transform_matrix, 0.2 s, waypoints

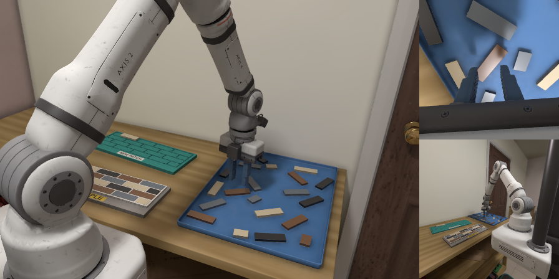R 536 -162 54, 1 0 -100, -24 -97 -1, 31. Base. Camera -263 -399 549, 84 34 -42, 39 -92 4
matrix: 0.971 -0.239 0.008 0.536 -0.239 -0.971 0.004 -0.162 0.007 -0.006 -1.000 0.054; gripper: 0.031
base: 0.000 0.000 0.000

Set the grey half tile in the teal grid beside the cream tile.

matrix: 0.916 -0.400 0.006 0.525 -0.400 -0.916 -0.007 -0.196 0.008 0.004 -1.000 0.048
base: 0.000 0.000 0.001
